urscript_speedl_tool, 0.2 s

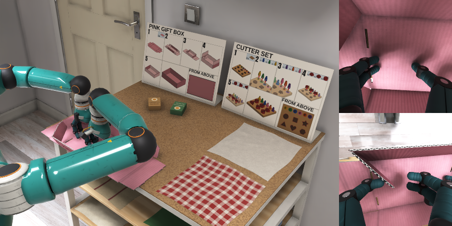R -249 849 1101, -11 99 9, -76 -15 64, 43, tips 0 -31 130, 12 30 130, -12 29 130. L -319 879 1225, -1 100 1, 77 1 -64, 69, tips 0 44 144, 12 -43 145, -12 -43 145. Base. Camera 897, 0 53 85, 100 0 0

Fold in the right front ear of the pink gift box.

speedl(in_tool([-0.001, -0.003, 0.000, 0.00, 0.00, 0.00]), a=5) # right
rq_move(167) # right
set_thumb([0.000, 0.000, 0.000]) # right
set_index([0.000, 0.000, 0.000]) # right
set_middle([0.000, 0.000, 0.000]) # right
speedl(in_tool([0.000, 0.000, 0.000, 0.00, 0.00, 0.00]), a=5) # left
rq_move(103) # left
set_thumb([0.000, 0.000, 0.000]) # left
set_index([0.000, 0.000, 0.000]) # left
set_middle([0.000, -0.005, 0.005]) # left
set_base([0.000, 0.000, 0.00])
